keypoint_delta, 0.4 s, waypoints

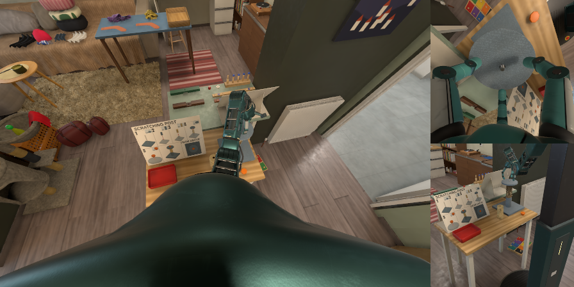R 153 660 501, 0 100 -1, -80 -1 -60, 85, tips 0 -51 153, 44 25 153, -44 25 153. Base. Camera 971, 0 87 50, 100 0 0

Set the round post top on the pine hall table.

R500500499510501507492501496t500491500i508505500m492505500
